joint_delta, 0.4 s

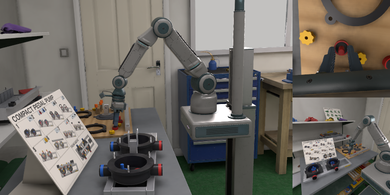R joints -14 32 -11 115 17 24 -22, 551 49 910, 17 4 -98, 21 -98 0, 24. Torso joints 546. Base. Camera 452 1627 1399, -5 -97 -22, -100 6 -4

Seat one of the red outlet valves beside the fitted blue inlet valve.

R503505503500502494498500 B500500500
